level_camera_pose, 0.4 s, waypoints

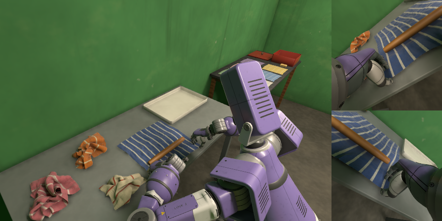R 235 846 896, 0 100 0, -73 1 68, 33, tips 15 23 124, 21 71 125, 4 70 125, -13 71 122. L 3 847 646, 0 100 0, 73 0 -68, 32, tips 15 -23 124, 21 -70 125, 4 -70 125, -12 -71 122. Base. Camera 1702, 3 56 83, 100 -5 0
R559712474500600500427501568033t500500500i500500500m500500500r500500500 L501712411500600500573500432032t500500500i500500500m500500500r500500500 B500500500

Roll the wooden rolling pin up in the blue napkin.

R559712474500600499427501568033 L501712412500600500573500432032r500499500
